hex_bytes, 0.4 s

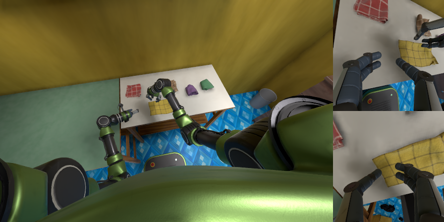R -102 767 496, -7 99 9, 99 7 -11, 30, tips 0 -24 146, 12 23 146, -12 23 146. L -244 744 379, 23 72 66, 94 -34 4, 32, tips 0 25 146, 12 -24 146, -12 -24 147. Base. Head -11 63. Camera 853, 0 89 45, 100 0 0

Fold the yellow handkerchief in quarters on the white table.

83F69690076C7A56DBC4380080080080080080080080080080C81582F626868AA4BF2800800800800800800800800800800800800800800
